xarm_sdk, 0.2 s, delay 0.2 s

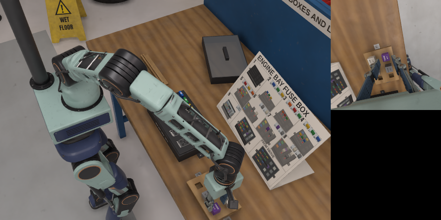R 286 -521 89, 0 2 -100, -100 -1 0, 42. Base. Camera -72 -873 1156, 28 56 -78, 89 -45 -1
arm.set_servo_cartesian([285.8, -520.7, 88.9, 179.7, 1.0, -89.4])
arm.set_gripper_position(259)
base.move(0.0, 0.0, 0.0)

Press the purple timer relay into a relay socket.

arm.set_servo_cartesian([286.2, -521.2, 86.8, 179.8, 0.7, -89.4])
base.move(-0.1, -0.1, 0.0)
